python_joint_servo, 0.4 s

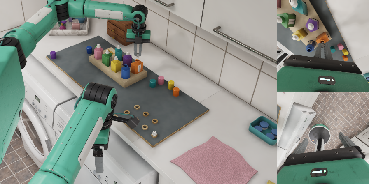R joints 112 45 -88 117 -69 98 -106, 471 -172 305, 0 0 -100, 0 -100 0, 110. L joints 99 76 -98 84 -88 90 -83, 557 606 153, 0 0 -100, 100 -1 0, 11. Torso joints 688. Base. Camera 572 -866 1101, 0 78 -63, 100 3 3
right.servo_j([1.947, 0.786, -1.543, 2.043, -1.200, 1.707, -1.855])
right.gripper.move(0.110)
left.servo_j([1.720, 1.329, -1.718, 1.465, -1.538, 1.572, -1.450])
left.gripper.move(0.011)
torso.move(0.688)
base.move(0.000, 0.000, 0.000)

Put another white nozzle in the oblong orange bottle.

left.servo_j([1.719, 1.328, -1.718, 1.469, -1.538, 1.571, -1.443])
left.gripper.move(0.000)
